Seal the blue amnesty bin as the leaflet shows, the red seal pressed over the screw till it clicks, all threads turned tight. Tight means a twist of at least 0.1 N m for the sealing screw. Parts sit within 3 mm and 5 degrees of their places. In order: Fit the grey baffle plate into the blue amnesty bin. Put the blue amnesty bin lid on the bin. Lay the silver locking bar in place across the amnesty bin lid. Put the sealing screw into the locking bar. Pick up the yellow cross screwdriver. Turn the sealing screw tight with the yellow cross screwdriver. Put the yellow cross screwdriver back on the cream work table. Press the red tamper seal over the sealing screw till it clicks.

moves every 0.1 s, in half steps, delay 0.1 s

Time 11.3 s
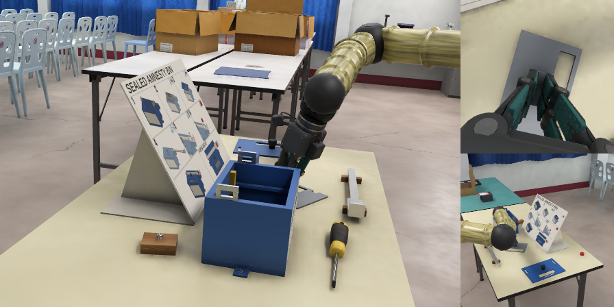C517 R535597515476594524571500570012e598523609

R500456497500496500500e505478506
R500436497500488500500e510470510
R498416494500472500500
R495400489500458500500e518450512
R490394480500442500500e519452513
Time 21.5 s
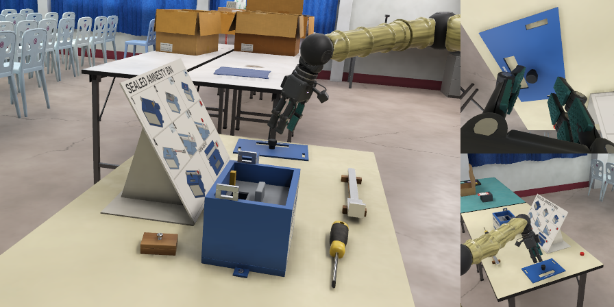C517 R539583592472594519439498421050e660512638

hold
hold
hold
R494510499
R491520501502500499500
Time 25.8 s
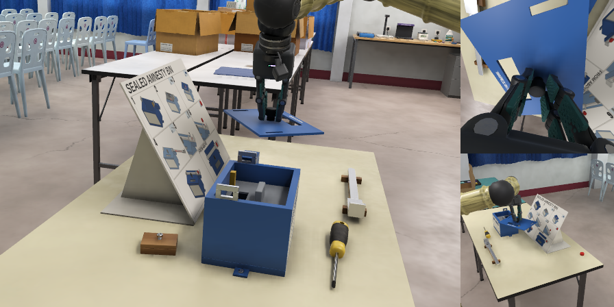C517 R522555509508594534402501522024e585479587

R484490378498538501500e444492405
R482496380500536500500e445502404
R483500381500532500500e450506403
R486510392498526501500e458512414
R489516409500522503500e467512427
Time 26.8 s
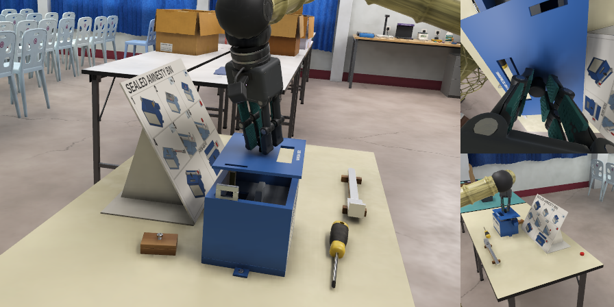C517 R516558460523594526424501565024e563480547

hold
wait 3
R501496502
hold
hold
hold
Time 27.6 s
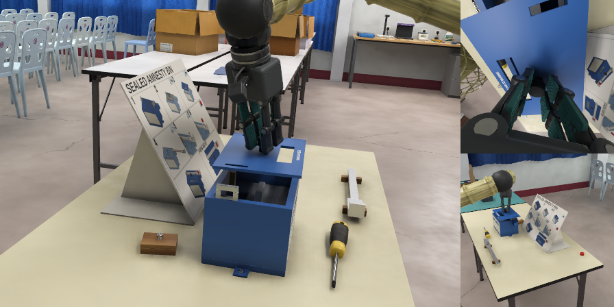C517 R516558460523594526424501565024e563480547

R499498491
R497500482500502500500
R495502469
R492504461498502501500
R492506461e489512471
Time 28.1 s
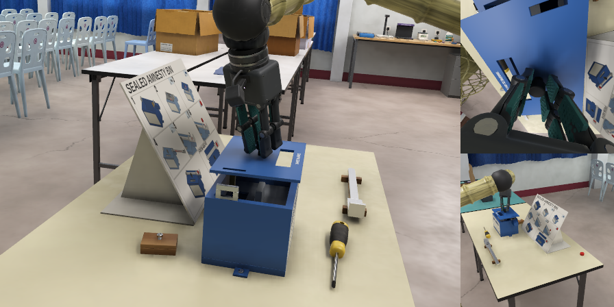C517 R515558456524594525425501566024e562480544

R492506469
R496504481
R499502491
R500500497
hold
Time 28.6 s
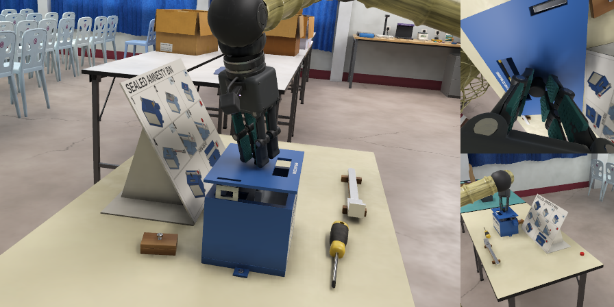C517 R514560450523594525425501566024e560482538

hold
R502498499500502500500
R500500500
R500504500
R500506500498500501500
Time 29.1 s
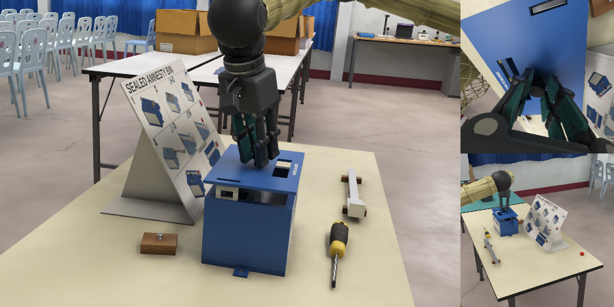C517 R514561450523594524426501567024e560482538

R502508499
R502508499500500500500
R500508500
R500508500
R500506500
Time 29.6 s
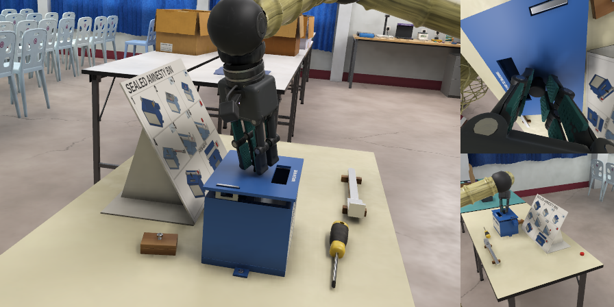C517 R514564450523594524426501567024e560483538

R502506499e497512502
R502508499
R500508500
R500508500
R500508500
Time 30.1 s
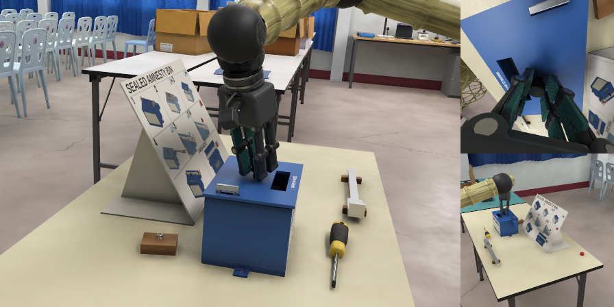C517 R514567450523594524426501567024e559486538

R500506500
hold
hold
R500498500
hold
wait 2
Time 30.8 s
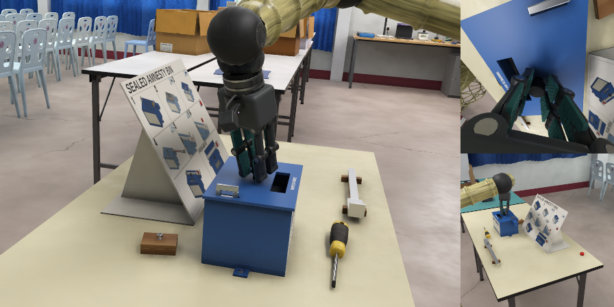C517 R514567450523594524426501567024e559486538

hold
hold
R502500499500500500518
hold
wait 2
R500494500
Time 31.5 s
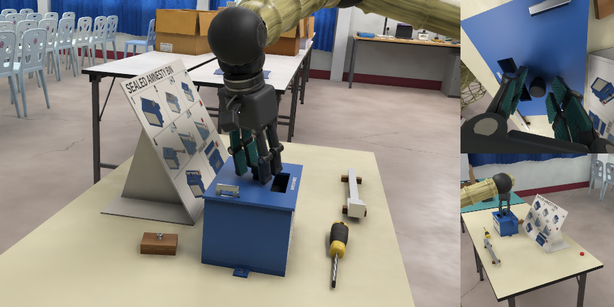C517 R514567450523594524426501567042e559486538

R500482500
R507468503498504504500
R516456508495512511500
R529454516489526525513e531460571
R543462526479540540500e550454607
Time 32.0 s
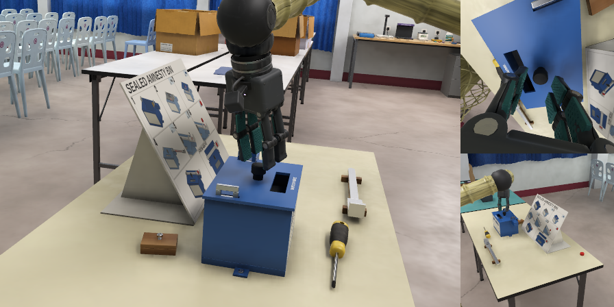C517 R516560451518596520431498572042e561480541

R551474533472550547500e563454622
R552484531468556548500e568466621
R553494529466560542500e566474605
R553502529469564529500e555482583
R554504530471568518500e546492568
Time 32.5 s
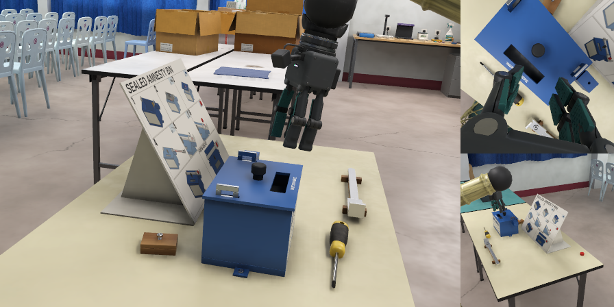C517 R530555459479598495477500597055e577470571

R554510530473574510500e537496552
R556516533473580500500e530504542
R556522533473582493500e525510538
R556528533475584489500e520516535
R556530533476586488500e516520533
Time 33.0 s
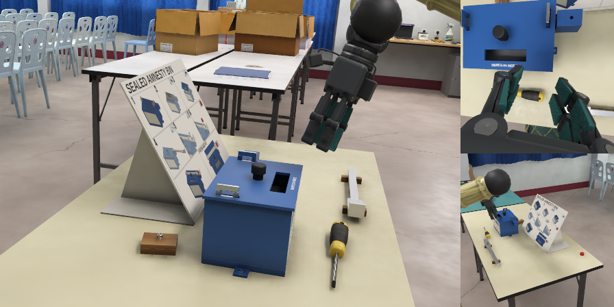C517 R545559468469595491548524584055e588469585

R559536534480588482500e510522525
R556540533486584478500e504520516
R538530522492556481500
R517516510497528490500
R511508505500516493500
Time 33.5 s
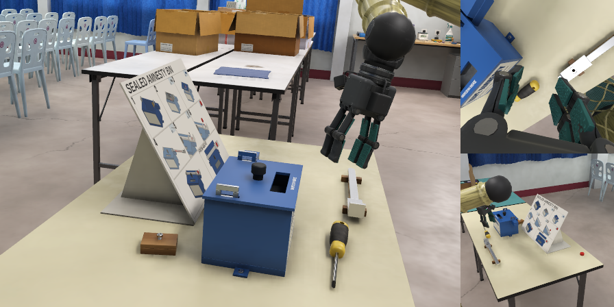C517 R558568476478597495592522531055e591474592

R510508503500512493500
R508508504500512493500
R509508506500512493500
R511508505500512493500
R508508504501512494500e497508502
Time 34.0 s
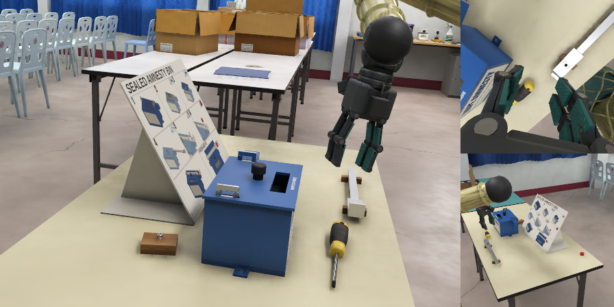C517 R561570478484599498597516519055e590475591

R508508504501514494500
R511510502500512493500e501470484
R513510501500512493500e510408459
R512508499500512493500e517366431
R517510493500508493500e521350403
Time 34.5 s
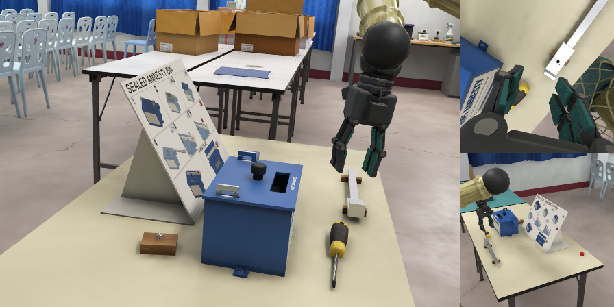C517 R564573479490599499599510507055e590467587

R516510496500506493500e527346380
R504504509500510497500e540350368
R497500517500512500500e537392397
R501502512500512497500e519452447
R506506508500510497500e504486478
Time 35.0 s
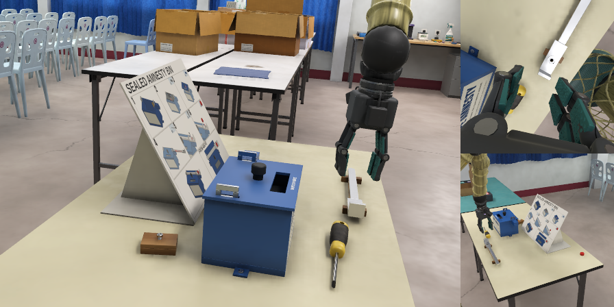C517 R566575480493600500600507498055e598429557

R506508505500510497500e499494486
R508508501499508496500e500492483
R510508503501508494500e500492480
R509508506502510496500e500492480
R511510505499510496500e501486470
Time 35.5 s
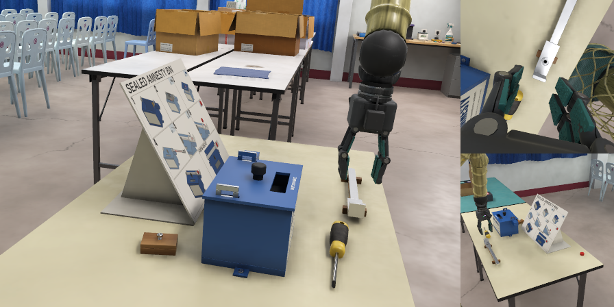C517 R568577482497600500599503489055e599426552

R514514505499512496500e503476449
R511512505500512497500e504476450
R504506502e504488475
hold
hold
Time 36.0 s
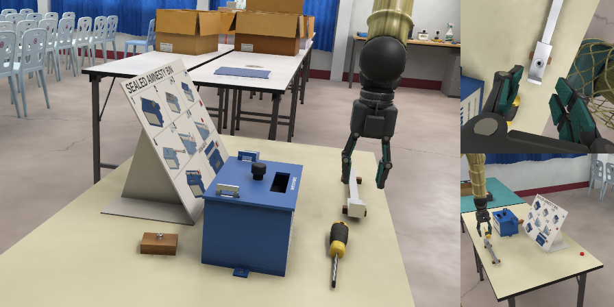C517 R570580483500600500598500480055e600422542

hold
hold
hold
hold
R499500498
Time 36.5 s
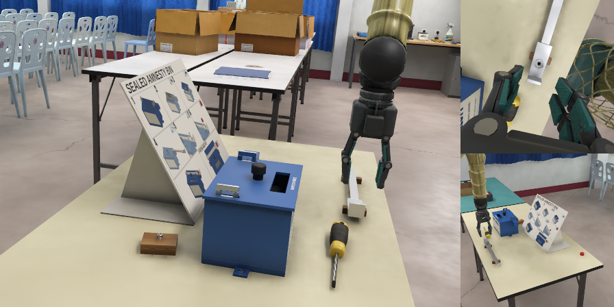C517 R570580483500600500598500481055e600422542

hold
hold
hold
R501512502e496494471
R501528502e488490439
R498544501e480496411
